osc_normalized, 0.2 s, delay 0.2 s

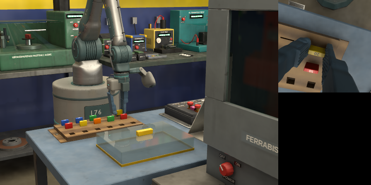R 408 3 33, 0 0 -100, 1 100 0, 28. Base. Camera 1811 -702 499, -85 48 -24, 49 87 0

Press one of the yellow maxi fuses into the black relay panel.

[0.043, 0.165, 0.209, 0.000, 0.000, 0.000, 1.00, 0.000, 0.000, 0.000]
